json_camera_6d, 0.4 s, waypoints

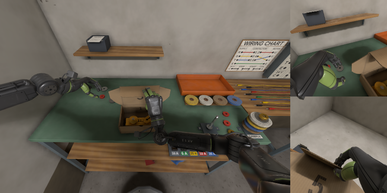R 3 -20 570, -27 -61 74, -1 -77 -64, 3, tips 16 38 123, 25 55 126, 8 56 125, -10 43 56, -22 41 51. L -254 -21 592, 49 55 68, 5 76 -65, 35, tips 15 -22 124, 24 -72 125, 6 -72 125, -10 -40 66, -21 -39 60. Base. Camera 594, 0 -72 -69
{"right": {"position": [0.003, -0.020, 0.570], "rotation": [-0.963, 0.180, -0.201, -0.010, -0.768, -0.641], "gripper": 0.003, "thumb": [0.016, 0.038, 0.123], "index": [0.025, 0.055, 0.126], "middle": [0.008, 0.056, 0.125], "ring": [-0.010, 0.043, 0.056], "little": [-0.022, 0.041, 0.051]}, "left": {"position": [-0.254, -0.021, 0.592], "rotation": [0.871, -0.347, -0.347, 0.046, 0.762, -0.646], "gripper": 0.035, "thumb": [0.015, -0.022, 0.124], "index": [0.024, -0.072, 0.125], "middle": [0.006, -0.072, 0.125], "ring": [-0.010, -0.040, 0.066], "little": [-0.021, -0.039, 0.060]}, "base": [0.000, 0.000, 0.000]}

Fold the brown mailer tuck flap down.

{"right": {"position": [0.004, -0.034, 0.551], "rotation": [-0.964, 0.179, -0.199, -0.089, -0.916, -0.391], "gripper": 0.037, "thumb": [0.016, 0.022, 0.124], "index": [0.024, 0.077, 0.124], "middle": [0.007, 0.073, 0.125], "ring": [-0.010, 0.040, 0.063], "little": [-0.021, 0.039, 0.058]}, "left": {"position": [-0.251, -0.021, 0.594], "rotation": [0.870, -0.352, -0.345, 0.047, 0.756, -0.653], "gripper": 0.036, "thumb": [0.015, -0.021, 0.124], "index": [0.024, -0.072, 0.125], "middle": [0.006, -0.072, 0.125], "ring": [-0.011, -0.040, 0.066], "little": [-0.021, -0.040, 0.060]}, "base": [0.000, 0.000, 0.000]}
